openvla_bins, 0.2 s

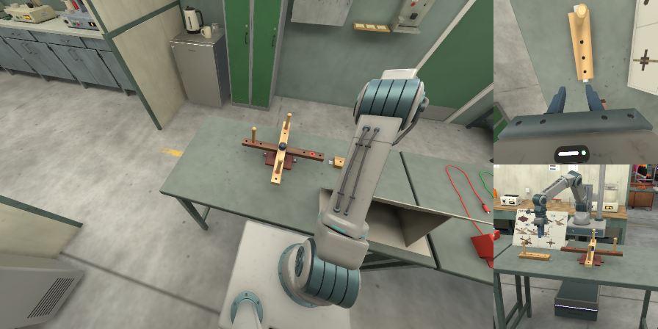R 516 -132 752, 0 57 82, -33 78 -54, 38. Base. Camera 728, 0 -58 -82

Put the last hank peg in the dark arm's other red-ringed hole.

160 145 122 128 125 124 89 128 128 128
